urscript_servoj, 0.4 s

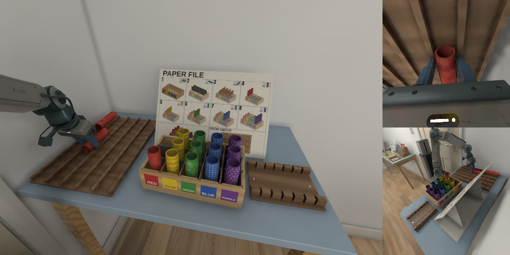R joints -50 5 -21 114 -10 42 29, 477 207 27, 35 4 -93, -11 99 0, 44. Torso joints 231. Camera 95 -320 427, 80 26 -54, 30 -95 -1
servoj([-0.8784, 0.0814, -0.3669, 1.9978, -0.1665, 0.7379, 0.5090])
rq_move(154)
set_torso([0.231])

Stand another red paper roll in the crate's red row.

servoj([-0.8783, 0.0807, -0.3666, 1.9960, -0.1667, 0.7408, 0.5091])
rq_move(200)
